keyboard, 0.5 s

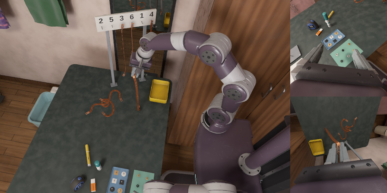R -14 812 688, -26 96 5, -96 -27 2, 12. L 44 1049 204, -60 64 49, 78 32 54, 94. Camera 1181, 4 83 56, 100 -4 0

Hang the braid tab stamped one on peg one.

R> d28 r97 w51 i15 q2 j4 x12
